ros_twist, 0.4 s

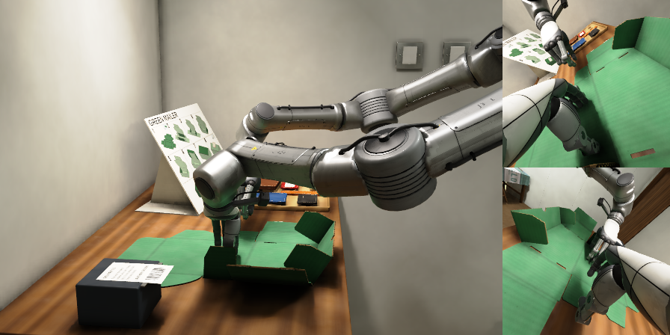R 710 -166 49, 1 14 -99, 7 99 14, 29, tips 15 19 122, 17 82 123, 7 47 80, -11 44 72. L 724 30 18, 1 -1 -100, -12 99 -1, 79, tips 11 -4 134, 25 -99 135, 6 -99 135, -11 -100 132. Base. Camera 538 1118 463, 12 -97 -22, -99 -13 -1

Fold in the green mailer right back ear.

right_twist: {linear: {x: 0.001, y: 0.000, z: -0.096}, angular: {x: 0.00, y: 0.00, z: 0.00}}
right_gripper: {position: 0.029}
right_thumb: {thumb_x: 0.000, thumb_y: 0.000, thumb_z: 0.000}
right_index: {index_x: 0.000, index_y: 0.000, index_z: 0.000}
right_middle: {middle_x: 0.000, middle_y: 0.000, middle_z: 0.000}
right_ring: {ring_x: 0.000, ring_y: 0.000, ring_z: 0.000}
left_twist: {linear: {x: 0.000, y: 0.000, z: 0.000}, angular: {x: 0.00, y: 0.00, z: 0.00}}
left_gripper: {position: 0.087}
left_thumb: {thumb_x: -0.003, thumb_y: 0.003, thumb_z: -0.001}
left_index: {index_x: 0.000, index_y: 0.000, index_z: 0.000}
left_middle: {middle_x: 0.000, middle_y: 0.000, middle_z: 0.000}
left_ring: {ring_x: 0.000, ring_y: 0.000, ring_z: 0.000}
cmd_vel: {linear: {x: 0.000, y: 0.000}, angular: {z: 0.000}}
